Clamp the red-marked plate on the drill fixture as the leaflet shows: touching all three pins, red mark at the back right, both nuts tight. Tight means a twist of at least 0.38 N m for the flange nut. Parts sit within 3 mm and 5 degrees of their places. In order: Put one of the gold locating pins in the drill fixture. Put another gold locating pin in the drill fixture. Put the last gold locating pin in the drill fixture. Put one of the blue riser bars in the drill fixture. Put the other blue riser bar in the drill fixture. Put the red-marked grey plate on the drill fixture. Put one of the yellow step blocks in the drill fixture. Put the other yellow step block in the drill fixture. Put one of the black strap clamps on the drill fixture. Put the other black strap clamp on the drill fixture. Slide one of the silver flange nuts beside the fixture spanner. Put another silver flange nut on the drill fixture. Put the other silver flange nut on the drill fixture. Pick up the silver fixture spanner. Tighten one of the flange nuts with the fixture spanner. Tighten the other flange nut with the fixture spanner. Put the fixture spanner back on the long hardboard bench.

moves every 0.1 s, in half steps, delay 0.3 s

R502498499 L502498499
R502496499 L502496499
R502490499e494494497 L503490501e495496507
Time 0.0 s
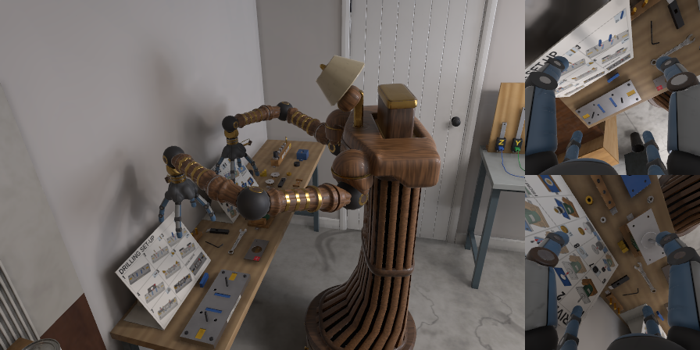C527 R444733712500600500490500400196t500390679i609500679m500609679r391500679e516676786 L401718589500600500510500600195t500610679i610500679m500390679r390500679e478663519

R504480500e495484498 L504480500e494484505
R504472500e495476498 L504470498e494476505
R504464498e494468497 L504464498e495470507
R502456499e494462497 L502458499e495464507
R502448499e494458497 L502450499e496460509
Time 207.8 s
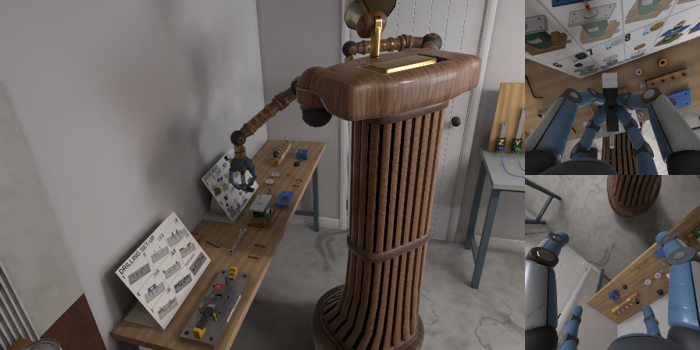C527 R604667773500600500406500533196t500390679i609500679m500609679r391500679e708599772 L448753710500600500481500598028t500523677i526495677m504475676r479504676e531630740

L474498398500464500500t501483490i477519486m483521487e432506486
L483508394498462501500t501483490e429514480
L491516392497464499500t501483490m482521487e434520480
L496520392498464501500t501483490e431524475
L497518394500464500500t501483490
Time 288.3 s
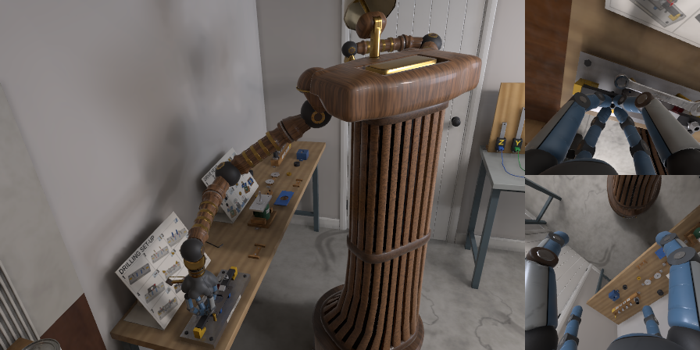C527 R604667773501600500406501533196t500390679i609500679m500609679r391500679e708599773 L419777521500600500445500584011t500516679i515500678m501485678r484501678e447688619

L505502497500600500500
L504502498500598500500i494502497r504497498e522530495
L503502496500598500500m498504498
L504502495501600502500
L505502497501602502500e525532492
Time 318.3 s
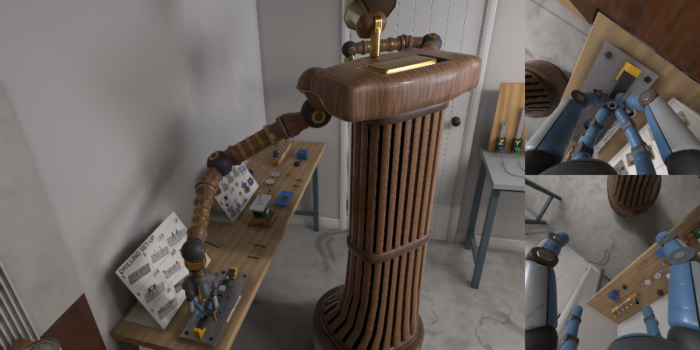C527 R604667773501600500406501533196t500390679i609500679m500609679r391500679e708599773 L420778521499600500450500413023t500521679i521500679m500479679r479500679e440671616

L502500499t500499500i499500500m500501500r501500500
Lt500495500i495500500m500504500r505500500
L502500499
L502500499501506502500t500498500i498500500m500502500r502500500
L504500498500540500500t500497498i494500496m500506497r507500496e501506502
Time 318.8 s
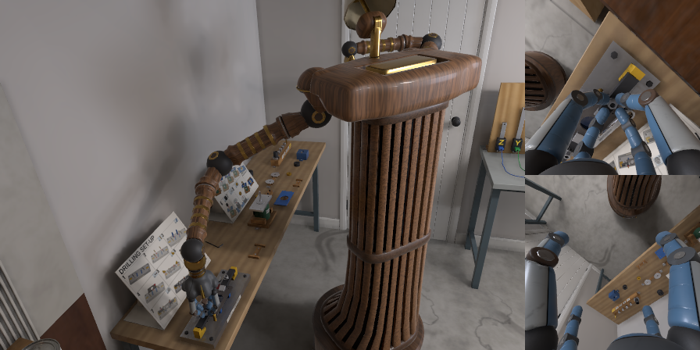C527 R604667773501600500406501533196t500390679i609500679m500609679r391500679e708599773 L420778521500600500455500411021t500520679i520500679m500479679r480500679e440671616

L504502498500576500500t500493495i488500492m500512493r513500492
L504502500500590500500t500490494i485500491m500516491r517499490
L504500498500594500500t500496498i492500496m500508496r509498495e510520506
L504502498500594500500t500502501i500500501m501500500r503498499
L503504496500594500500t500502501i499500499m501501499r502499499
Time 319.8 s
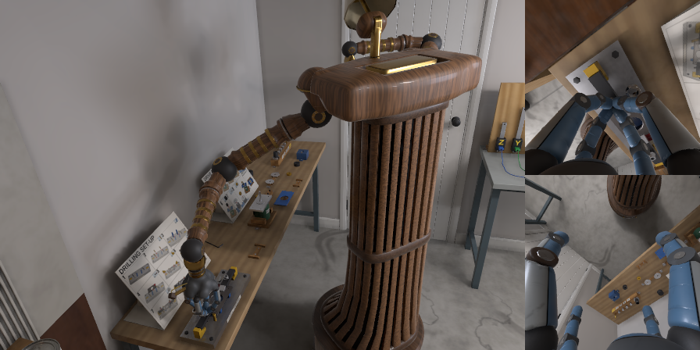C527 R604667773501600500406501533196t500390679i609500679m500609679r391500679e708599773 L420778521500600500402500520006t500513675i512500675m499487675r487501676e443679618

L504506498500598500500t500495498i491500495m501508496r510498495
L504506498500598500500t500495497i490500494m501509495r511498494e517530502
L504506498500598500500t500494497i489500493m501510494r512498493
L504506498500598500500t500494496i488500492m500512493r513498492
L504506498500598500500t500493496i486500492m500512492r514498491e523532497
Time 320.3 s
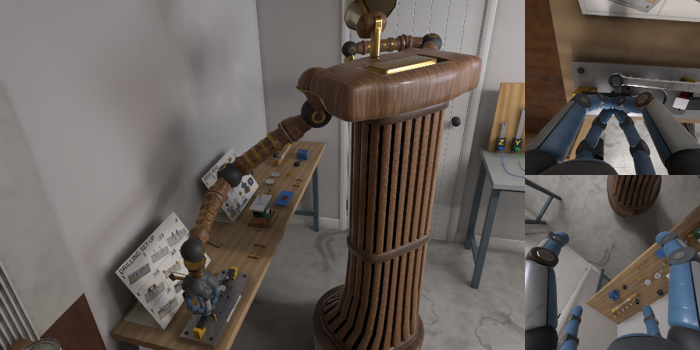C527 R604667773501600500406501533196t500390679i609500679m500609679r391500679e708599773 L419778521500600500460500592004t500512676i512500676m499488675r487502676e447687619

L505506497502598499500
L505506497502598499500i487500492
L505506497500600500500m500512493e523532497
L505506497500602500500t500495497r513499492
L505506497500602500500m500511493
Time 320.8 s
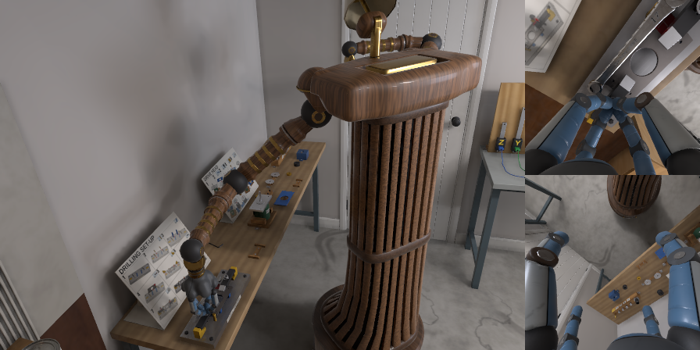C527 R604667773501600500406501533196t500390679i609500679m500609679r391500679e708599773 L419778521501600500559499580003t500511675i512500676m500488675r488501676e454697618

L505506497500602500500e530532493
L505506497500602500500i488500493
L505506497500602500500
L505506497500602500500r512499493e530528489
L504506495500604500500
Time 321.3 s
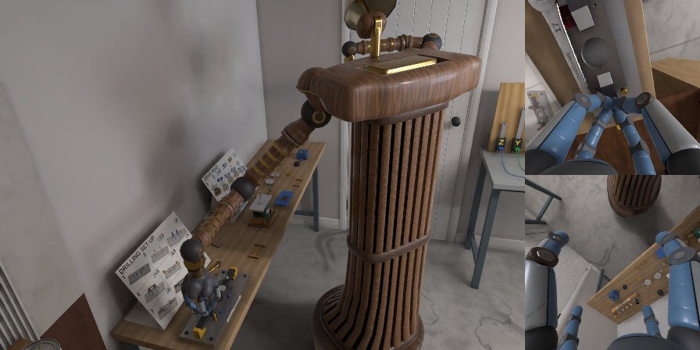C527 R604667773501600500406501533196t500390679i609500679m500609679r391500679e708599773 L419778521500600500600500504003t500511675i512500676m500488675r488501676e460704616

L504506495500604500500
L504506495501602502500e529526487
L504506495501602502500
L504506495500602500500m500511493
L504506495500578500500
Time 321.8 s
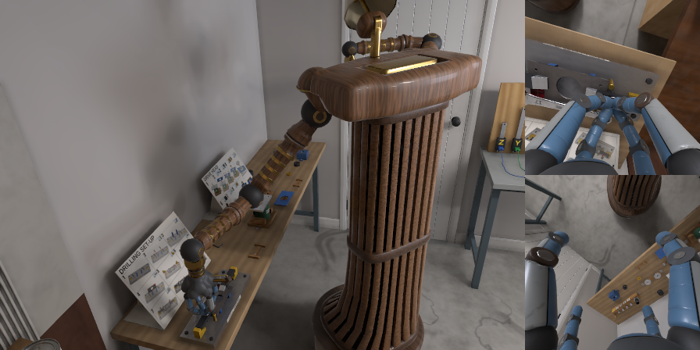C527 R604667773500600500406501533196t500390679i609500679m500609679r391500679e708599773 L419778522501600500557500418003t500511675i512500676m500488675r488501676e468711612

L504506495498536501500e509506500
hold
L503506496500500500500
hold
hold
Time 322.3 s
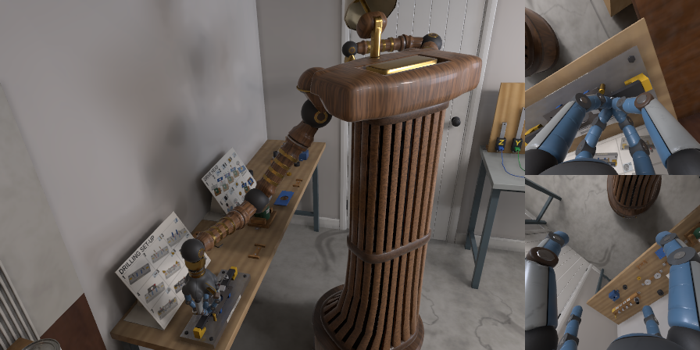C527 R604667773500600500406500533196t500390679i609500679m500609679r391500679e708599773 L420778521500600500495500400003t500511675i512500676m500488675r488501676e474715609

L504504495t500497498i490500494m500510495r511499494
L503502496500498500500t500502500i497500498m500503498r503499498
L503500496500488500500t500508503i506500502m500494502r494499502
L503498496500472500500t500510504i509500503m500491503r491500503
L503496496498440501500i509500503r490500503
L502496499498410501500m500493503r494500502
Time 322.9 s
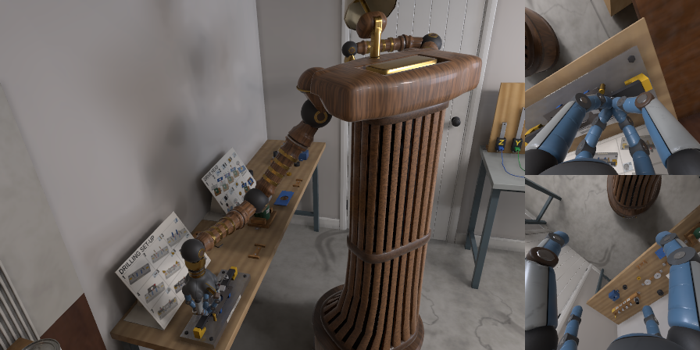C527 R604667773501600500406501533196t500390679i609500679m500609679r391500679e708599773 L420778521500600500499500400007t500513676i512500676m500487676r487500676e473715609

L501496502500398500500m500498501r498500501e470478520
L503498501502396499500
L502498499500396500500
L504498498499396498500e470474516
L502498499499398498500
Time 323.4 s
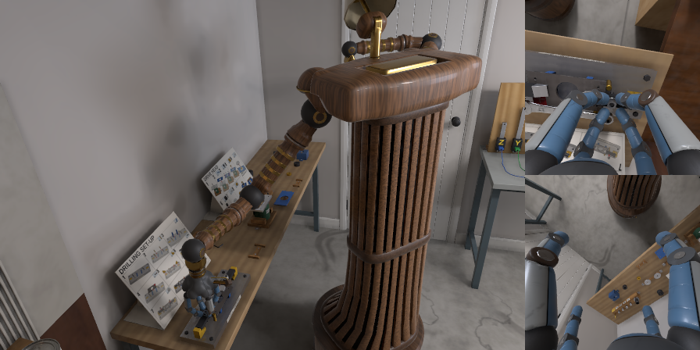C527 R604667773501600500406501533196t500390679i609500679m500609679r391500679e708599773 L420778521500600500572500430023t500521679i521500679m500478679r478500679e467711613

L502498499500398500500
L502498499500398500500e468468512
L502496499502398499500
L502498499500400500500
L502498499499402498500
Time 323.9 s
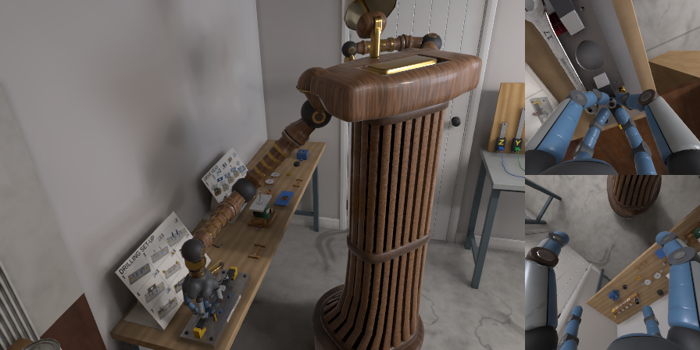C527 R604667773501600500406501533196t500390679i609500679m500609679r391500679e708599773 L420778521500600500599500514023t500521679i521500679m500479679r478500679e461705616

L502498499499402498500e472468508
L502498499500402500500
L502498499500402500500
L504496498500402500500e477468503
L504498498500402500500
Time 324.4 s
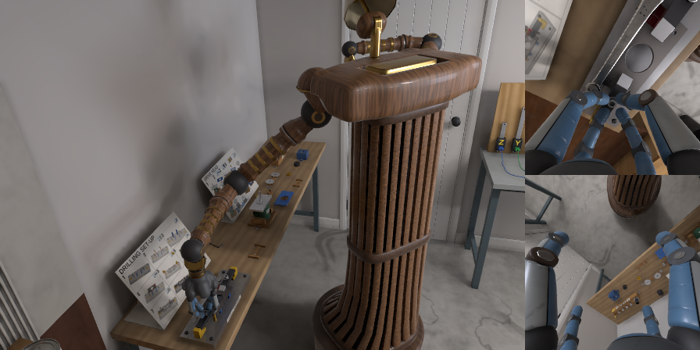C527 R604667773501600500406501533196t500390679i609500679m500609679r391500679e708599773 L420778521500600500536500593023t500521679i521500679m500479679r478500679e452695619

L502498499500402500500
L502498499500400500500e480468501
L502498499500400500500
L502496499500404500500
L504498500500406500500e484472499
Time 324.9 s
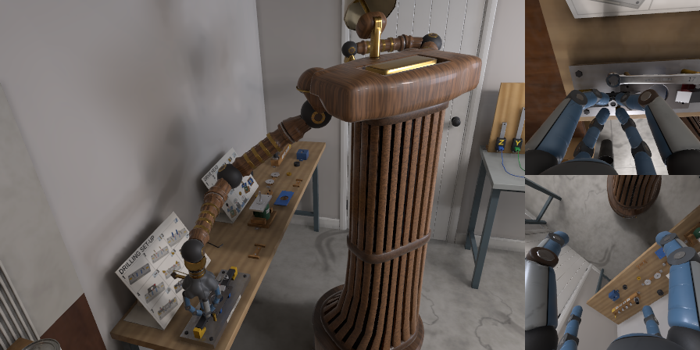C527 R604667773501600500406501533196t500390679i609500679m500609679r391500679e708599773 L420778521500600500444500583023t500521679i521500679m500479679r478500679e447686619

L504498500499406498500
L502496499500404500500
L502498499500404500500e487474497
L502498499500406500500
L502498499500406500500
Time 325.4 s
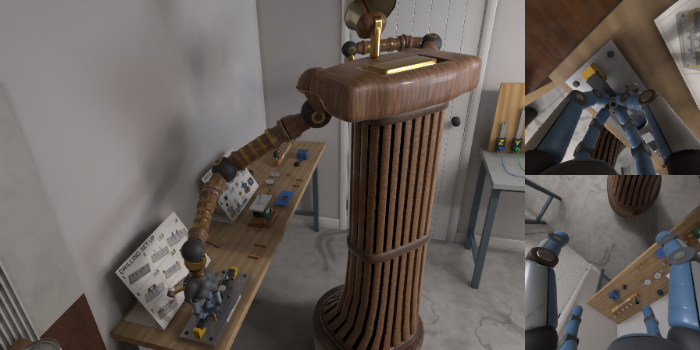C527 R604667773501600500406501533196t500390679i609500679m500609679r391500679e708599773 L420778521499600500400499504023t500521679i521500679m500479679r478500679e443679618

L503498501500406500500e489476497
L502498499500406500500
L502496499500416500500
L504498498499450498500
hold
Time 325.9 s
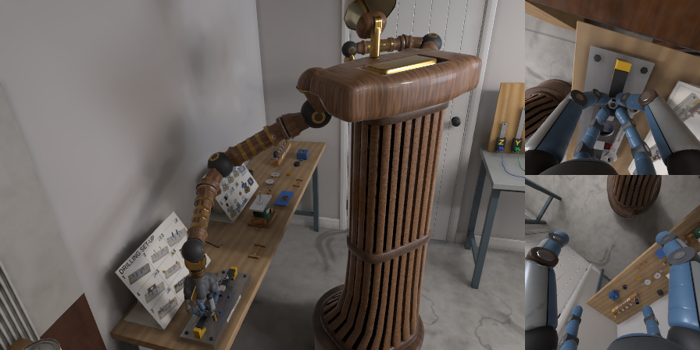C527 R604667773501600500406501533196t500390679i609500679m500609679r391500679e708599773 L420778521499600500430499429023t500521679i521500679m500479679r478500679e440673617

hold
Lt500499500r501500500
L503498501t500495500i495500500m500505500r506500500
L501500502
Li495500500
L502500499501506502500t500495498i494500497m500506497r507500496
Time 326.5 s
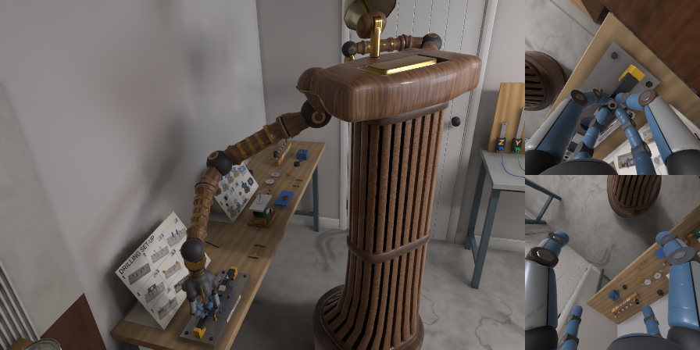C527 R604667773501600500406501533196t500390679i609500679m500609679r391500679e708599773 L420778521500600499455499411023t500521679i521500679m500479679r479500679e439671617

L504502498501540502500t500499500i499500500m500501500r501500499e502504499
L504504498500576500500
L504504498500592500500m501500501
L504504500500594500500t500501500e509524504
L504504500500594500500m502501500r501499500
